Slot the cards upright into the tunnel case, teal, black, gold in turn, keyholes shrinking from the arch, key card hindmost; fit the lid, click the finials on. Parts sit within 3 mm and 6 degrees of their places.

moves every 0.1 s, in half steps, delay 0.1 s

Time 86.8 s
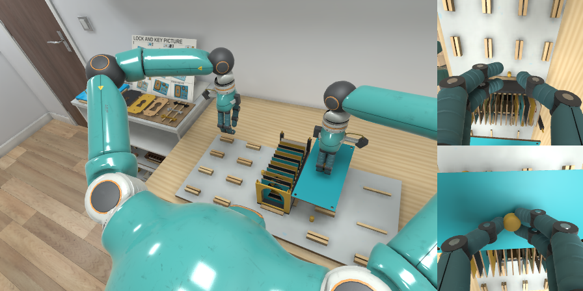C544 R554649374498600496451495413009t500486645i512514646m488512646e598580313 L489636413500600499546501589016t500517645i512484647m488484647e417567399

R420476559
R421480555
R432492548
R448504539e451504542
R469518523e470504525
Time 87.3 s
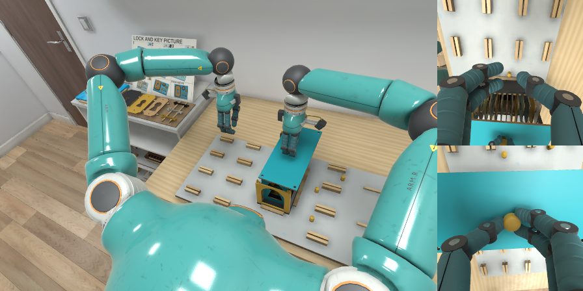C544 R534645389498600496451495413009t500486645i512514646m488512646e581579331 L489636413500600499546501589016t500517645i512484647m488484647e417567399

R486524510
R497518503
R502508501
R500504500
hold
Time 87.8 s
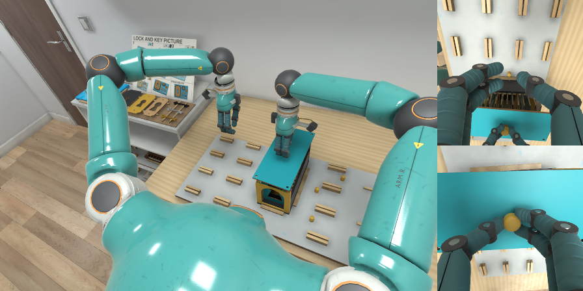C544 R531649391498600496451496413009t500486645i512514646m488512646e577581335 L489636413500600499546501589016t500517645i512484647m488484647e417568399

hold
hold
R500500500500498500500
R500502500498496499500
R499504502498494499500
R499506502
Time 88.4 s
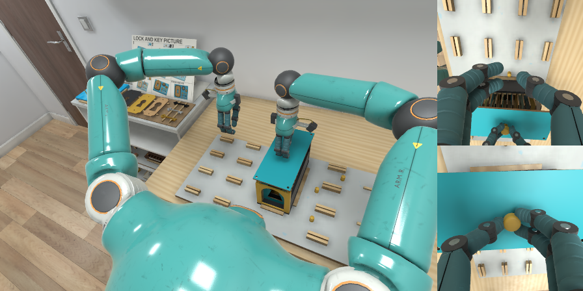C544 R531649391498600496453496412009t500486645i512514646m488512646e577581335 L489636413500600499546501589016t500517645i512484647m488484647e417568399

R500502500499498502500
R500500500
hold
hold
R500504500501498498500
R501508498
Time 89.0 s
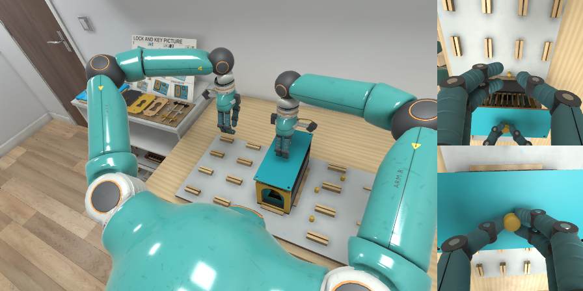C544 R531650391498600495454495411009t500486645i512514646m488512646e577582336 L489636413500600499546501589016t500517645i512484647m488484647e417568399

R501510498498500499500
R500508500
R500510500
R500510500
R500512500
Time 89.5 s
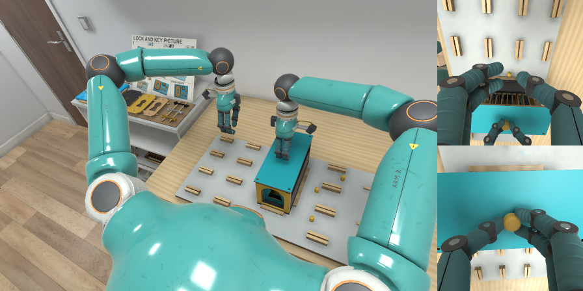C544 R531652391498600495455494411009t500486645i512514646m488512646e577583336 L489636413500600499546501589016t500517645i512484647m488484647e417568399

R500510500
R500506500m500478489
hold
hold
Rt500514494i500488495m500489495 L508512496500502500500
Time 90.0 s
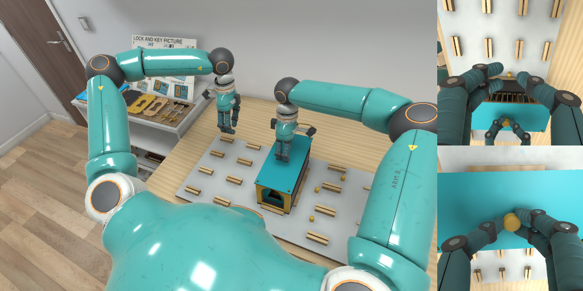C544 R531655391498600495455494411009t500486645i512514646m488512646e577585336 L489636413500600499546501589016t500517645i512484647m488484647e417568399

Rt500501500i500499500m500499500 L518526491498504499500
Rt500499500i500501500m500501500 L531546485497508497500
R500498500t500498500i500502500m500502500 L541564480496512494500
R500486500t500497500i500503500m500503500 L548576477495512496500
R503466499t500501500i500499500m500499500 L551576475495512496500
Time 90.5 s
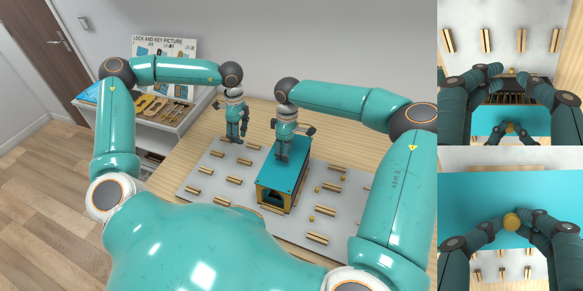C544 R531654391498600494455494411015t500483645i512516647m488514647e577585336 L496648409502600496553502585016t500517645i512484647m488484647e422572402

R513448494t500502499m500499499e505470485 L551576475496514494500e552534514
R526446486t500502500i500499500m500501500e517470476 L547572476496512494500
R552466472499502502500t500500501e539478461 L536560481495508496500
R577494457497504501500t500499501 L523550489497506497500
R587506452497504501500t500499500 L515554495
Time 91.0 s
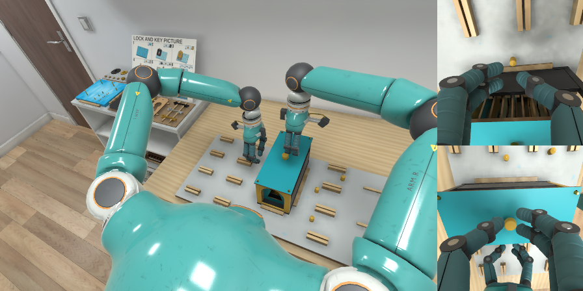C544 R539644387498600495454494411014t500484646i512516647m488515647e581579331 L508667404505599491561504579016t500517645i512484647m488484647e436581405

R580516454497504501500 L508562496
R556540469e539516463 L504554499
R528566487497502501500e519526488 L502534501
R510588497e509538505 L500518500
R501600498500500500500 L500508500
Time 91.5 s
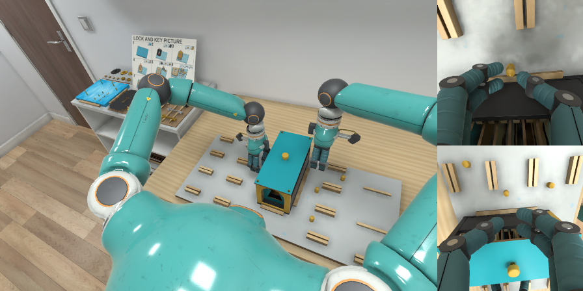C544 R554655378496600493451492413015t500483645i512516647m488515647e594582319 L510680403505599491561503579016t500517645i512484647m488484647e440589407

R498604499 L500504500
R500598500
R500572500e498534512
R500544500
R497522501
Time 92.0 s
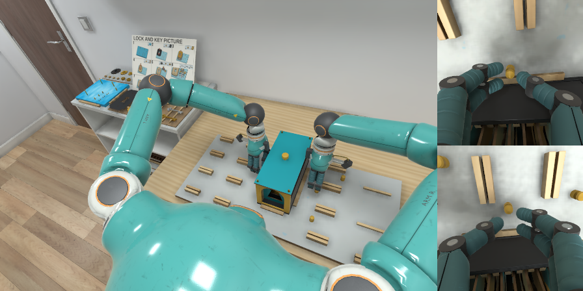C544 R555679378496600493452492413015t500483645i512516647m488515647e595595323 L510681403506599491561503579016t500517645i512484647m488484647e441590407

R500510500
hold
hold
hold
R500510500 L502512501
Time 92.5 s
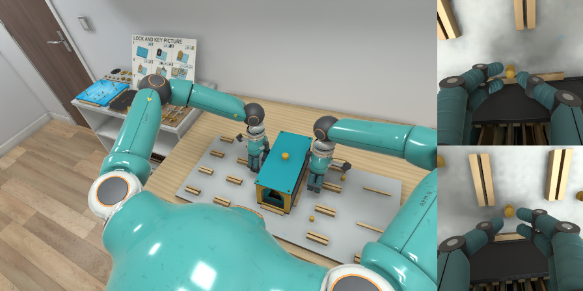C544 R555681378496600493452492413015t500483645i512516647m488515647e595597323 L510680403506599491561503579016t500517645i512484647m488484647e441590407

R500520500 L502522501
R500526500 L502528501
R500524500 L502524501
L501516498
R500504500
